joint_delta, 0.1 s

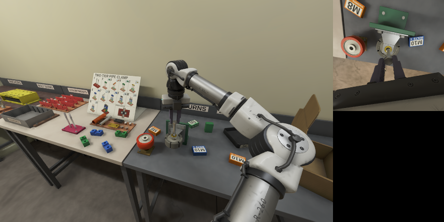R joints 53 109 -71 92 -69 107 38, 729 -30 201, 0 0 -100, 13 -99 0, 20. Torso joints 628. Base. Camera 261 1 515, 87 1 -49, 1 -100 0

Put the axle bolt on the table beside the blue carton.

R535513521499517518503480
